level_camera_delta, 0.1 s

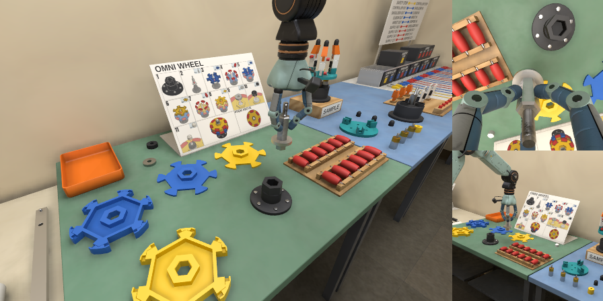R 136 218 488, 0 100 0, -96 0 28, 19, tips 0 -17 146, 15 9 146, -15 9 146. Base. Camera 376, -1 51 86, 100 2 0

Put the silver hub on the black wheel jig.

R479484444499510500486t500511494i484491491m516491491
